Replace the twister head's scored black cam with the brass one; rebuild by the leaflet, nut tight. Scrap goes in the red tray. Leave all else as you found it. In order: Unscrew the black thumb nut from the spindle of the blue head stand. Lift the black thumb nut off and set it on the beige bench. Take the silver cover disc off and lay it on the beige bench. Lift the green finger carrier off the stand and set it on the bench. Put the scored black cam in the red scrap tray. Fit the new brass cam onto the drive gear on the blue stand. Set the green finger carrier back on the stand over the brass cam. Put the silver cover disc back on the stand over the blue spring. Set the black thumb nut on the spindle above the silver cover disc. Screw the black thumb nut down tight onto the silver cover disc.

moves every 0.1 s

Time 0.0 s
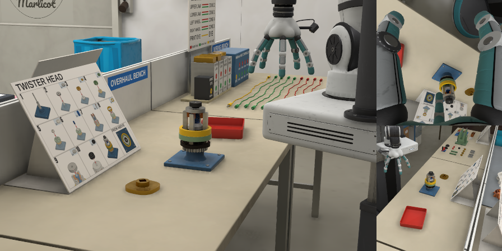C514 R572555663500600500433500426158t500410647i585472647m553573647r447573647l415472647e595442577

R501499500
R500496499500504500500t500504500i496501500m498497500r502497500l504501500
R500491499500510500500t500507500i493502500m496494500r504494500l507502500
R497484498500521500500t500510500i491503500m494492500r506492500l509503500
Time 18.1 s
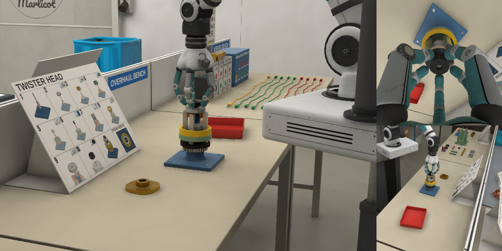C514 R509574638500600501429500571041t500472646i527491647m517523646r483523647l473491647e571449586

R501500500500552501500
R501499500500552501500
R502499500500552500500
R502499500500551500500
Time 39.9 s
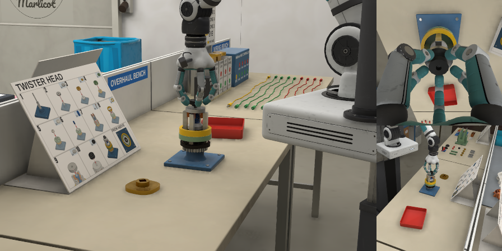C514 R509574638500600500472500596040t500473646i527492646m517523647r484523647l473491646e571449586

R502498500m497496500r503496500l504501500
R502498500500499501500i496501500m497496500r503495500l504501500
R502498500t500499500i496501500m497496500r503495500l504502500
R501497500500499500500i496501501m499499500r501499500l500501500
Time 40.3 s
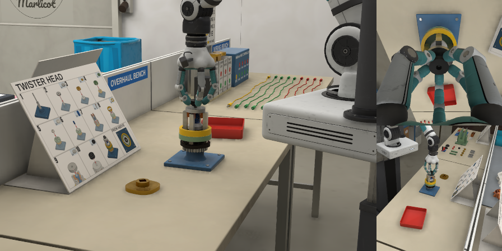C514 R509574638500600500471500596033t500475647i523493646m514520648r486519648l477492647e571448586

R501497500i496501500r500500499
R501497500500496500500t500506498i494502497m494492496r506492496l508503497
R502497500500478500500t500514494i484505491m488483490r512483490l519506491
R502498500500459500500t500518491i479507486m485479485r516479485l524508486
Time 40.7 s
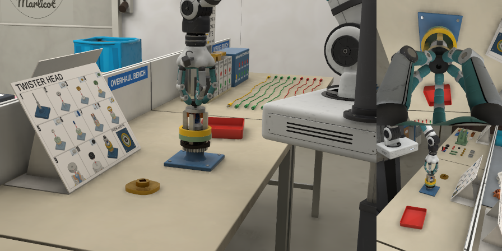C514 R509573638500600500457500590030t500476646i521493647m513518647r487518647l478492647e571448586

R502497499500451500500t500518490i476507484m484477483r516478483l525510484
R502497499500450500500t500520489i474508482m482476481r517476481l527511482
R502498500500449500500t500520489i473508482m482475480r518475480l528511481
R501500500500449500500
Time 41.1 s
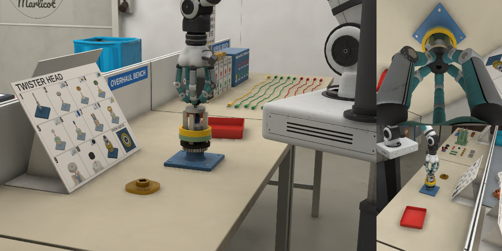C514 R509573638500600500407500536028t500477646i520494646m513518647r488517647l479492646e572448586

R501500500500449500500l527512481
R501499500500449500500
R502499500500450500500
R502499500500450500500
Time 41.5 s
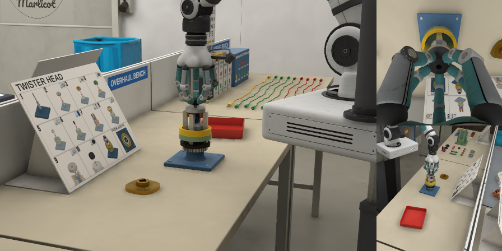C514 R509573638500600500408500461028t500477646i520494646m513518647r488517647l479492646e572448586

R501499500500449500500i474507482
R501499500500449500500
R501499500500450500500
R501499500500450500500
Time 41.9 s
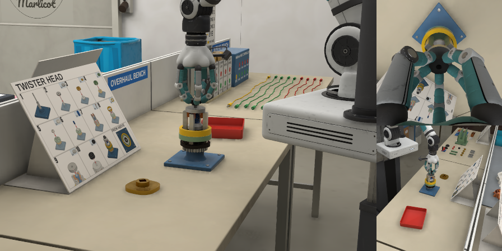C514 R509573638500600500461500408028t500477646i521494646m513518647r488517647l479492646e572448586

R501499500501449500500
R502499500501449500500i474507483l527513481
R502499500500449500500
R501499500500453500500
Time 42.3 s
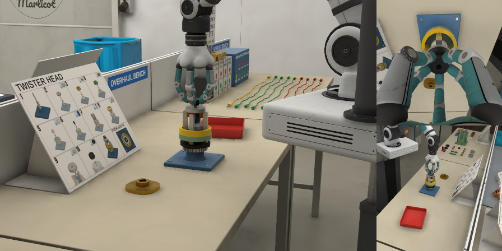C514 R509573638500600500536500407028t500477646i521494646m513517647r488517647l479492646e572448586

R501499500500471500500
R501499500500490501500
Rt500517490i477505486m483478483r517478483l524512484
Rt500515492i480504489m485481486r515480486l520511487
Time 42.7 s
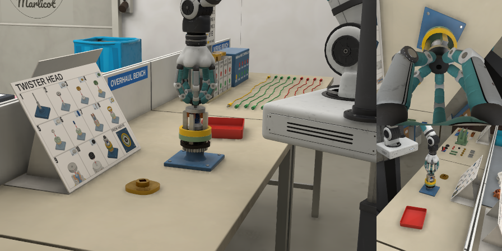C514 R509573638500600500559500419028t500477646i521494646m514518647r488517647l479493646e572448586

R501498500t500518490i476506486m482478483r517477482l524512484
R501494500t500520489i474507484m480475480r518474480l527512482
R500490499500501500500i473507483
R493490495500503500500m481475480
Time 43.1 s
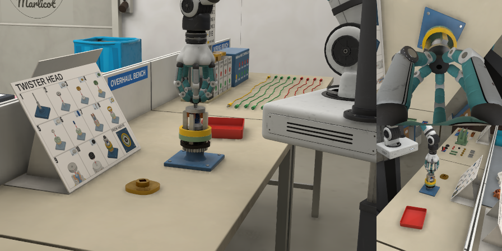C514 R509571637500600500558500419028t500477646i521493646m514518647r489518647l479493646e572448585

R484492488500505500500
R472494480500508500500
R462497474499510500500
R458503472499511500500
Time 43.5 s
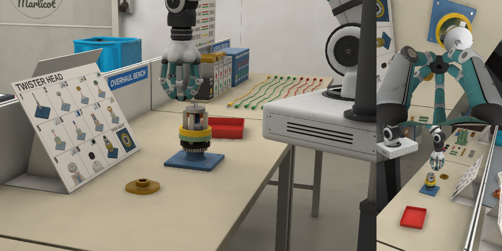C514 R497569629500600500549500413028t500477646i521493646m513518647r489518646l480493646e568449583

R459511472500512500500t501520489i474508484r516474480
R466525476500514501500t501520489i473509483m488472482r513474481l523512484
R474538482500515501500t501520489i470510481m492471482r512476482
R483547488500514501500t501521488m495472483r512479484l520504487
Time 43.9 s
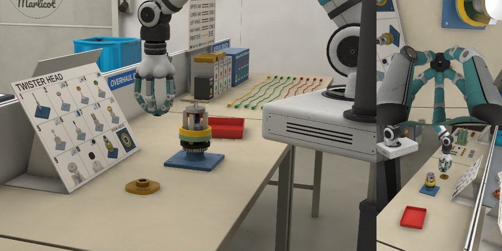C514 R481579619501600500530500405023t500475647i525492648m505518645r491513644l484502643e555456584

R488551492500513501500t501522487m497473485r513482486l518495491
R494553494500513501500
R497552496500512501500t501523487i468511479m498473485r512483487l518494491
R499545498500510501500t501524487i468512479r511484488l517493492
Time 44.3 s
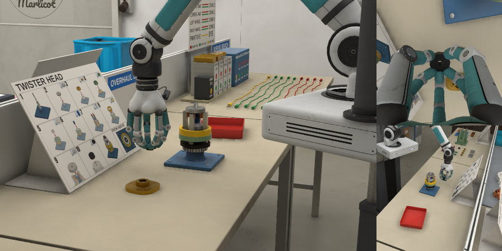C514 R477600616501600500513500401023t500474647i526490648m506517645r491512644l484501643e542466588

R501536500500508501500
R502525500t501524486i468513478m499473485r510486489l517492492
R502514500t501524486r510486490l517491492
R501505500t501522488i470513481m502475488r508490493l513489495
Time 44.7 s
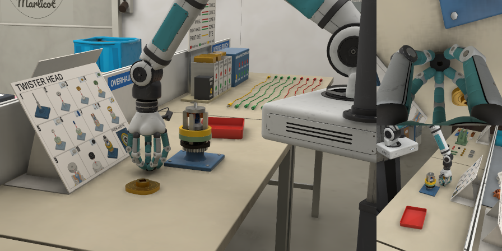C514 R477615615500600500504500400023t500474647i526490648m507516644r491512644l484499643e536473590

Rt501519490i475511485m504480492r505494496l508487498
Rt501521489i472512483m502478490r506492495l511487496
Rt501523487i468514479m501475488r508490493l514488494
Rt501520490i473512483m497481490r507492494l512495495
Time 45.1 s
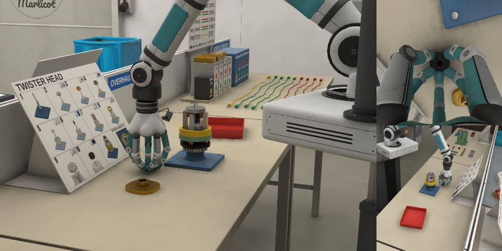C514 R477615615500600500504500400023t500474647i526491648m507516644r491512644l484498644e536473590

Rt500507497i490504496m499494498r502497498l504497499
Rt500499500i500499500m501500500r500501500l499500500
Ri501499500m502500500
Rt500499500m502500500r500501500l499498500
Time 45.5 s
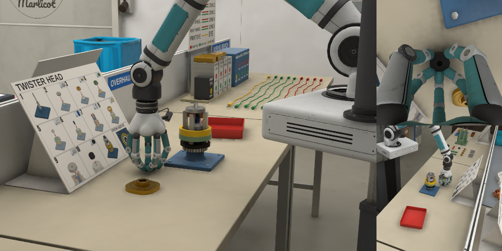C514 R477615615500600500504500400026t500472647i528490648m506518645r490513645l482499644e536473590

Rt500499500i501500500m502500500
Rt500497500i502500500m503502500r498502500l497498500
Rt500494499i505499499m508507500r494508500l490495501
R501498500t500492499i507499498m512510501r490513501l487493502
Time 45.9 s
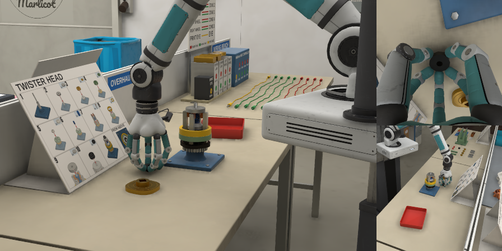C514 R477615615500600500504500400033t500469647i530489648m510520645r488515645l479497644e536473590

R501492500500501500500t500491500i508498499m512511502r489515502l485492503
R501484500t500490500i509498500m510510502r490514502l486493502
R502471500500503500500i507498500m507508501r493510501l490495501
R503458501500507500500t500497500i504499500
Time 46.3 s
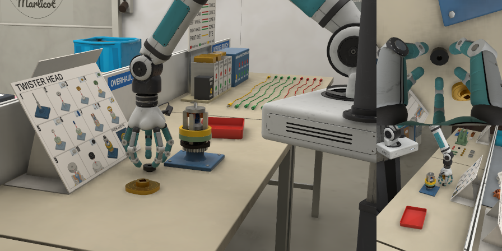C514 R477609616500600500501500400065t500457647i539487647m523532647r477532647l462488647e539469589

R505450502500510500500l497499500
R507446504500511500500
R510446506500513500500m501500500
R515448509499514500500
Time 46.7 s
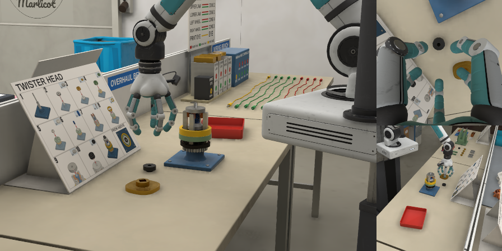C514 R479586617499600501484500401070t500457647i541487647m525535647r475534647l460487647e551458584

R523454515499514499500
R531462520500514499500
R539477525500513500500
R544490528500512500500
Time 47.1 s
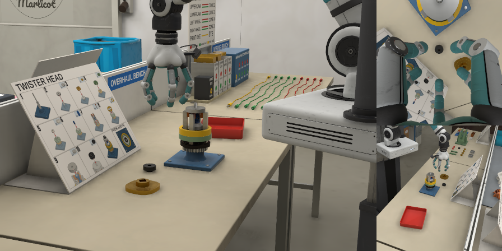C514 R492570626499600500464500407070t500457647i541487647m525534647r475534647l459487647e565450583

R544501528500512499500
R540507526500511499500
R528512518500509500500
R516515509500506500500
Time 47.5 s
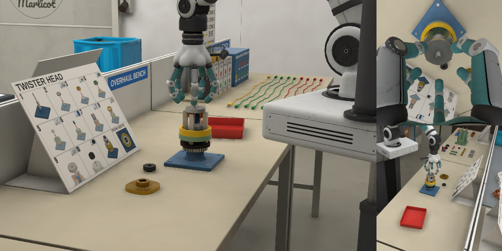C514 R507572636500600500450499413070t500457647i541487647m525534647r475534647l459487647e571449586

R507515504
R503512501
R502507499
hold
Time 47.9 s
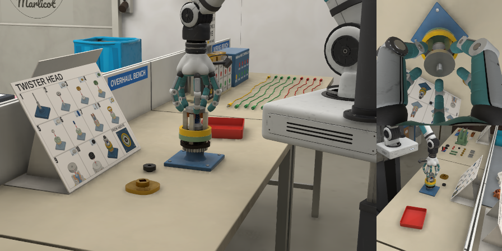C514 R509578638500600500447500415070t500457647i541487647m525534647r475534647l459487647e569450588

hold
hold
Rt500503500i498501500m499498500r501499500l502501500
Rt500506500i495502500m497496500r503496500l505502500
Ri495502500m497496500
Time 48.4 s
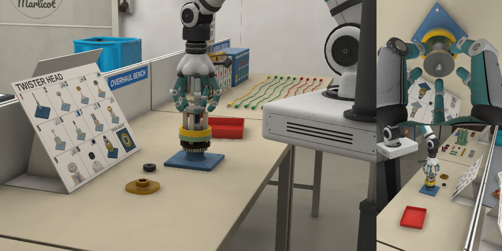C514 R509578638500600500447500415066t500460647i539487647m524533647r476533647l461488647e569450588

Rt500506500i495502500m497496500r503496500l505501500
Rt500506500i495502500m497496500r503496500l505501500
Rt500506500i495502500m497496500r503496500l505501500
Rt500506500i494502500m497496500r503496500l505502500
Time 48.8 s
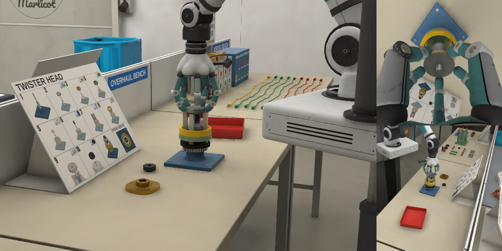C514 R509578638500600500447500415053t500467647i533490647m521528647r479528647l467489647e569450588

Rt500500499i494501500m497496500r503496500l505502500
Ri499500500m497496500r500500499l501500500
Rt500506498i494502498m497496498r503496498l505501498
Rt500511497i489504495m494492496r507491496l510503496
Rt500514495i483506492m491488493r510486494l516505493
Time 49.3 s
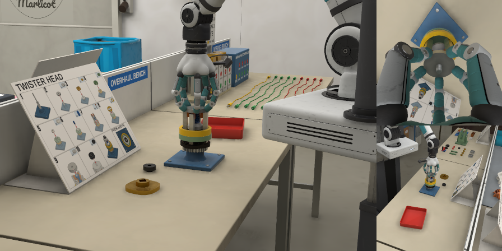C514 R509578638500600500447500415049t500469647i531490647m519526647r480527646l469490647e569450588

R501498500m491487493l516505493
R501493500
R501486500500501500500r510487494
R501479499
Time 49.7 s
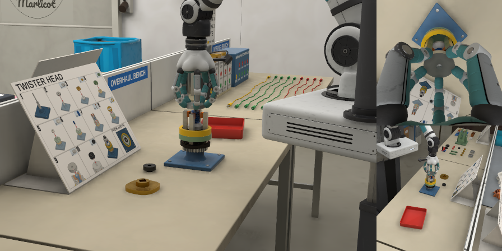C514 R509575638500600500447500415048t500469646i531490647m518525646r480527646l469490646e570449587

R501476495500502500500
R500479481500506500500
R499485466500509500500
R498490454500510500500
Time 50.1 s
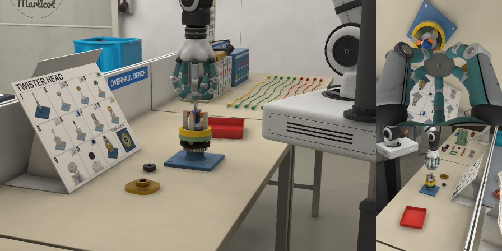C514 R509567627500600500439500421048t500469646i530490647m519525646r480527646l469490646e576446580

R497497449500510500500
R498510451500511500500
R499522456499513500500
R499535466499513500500
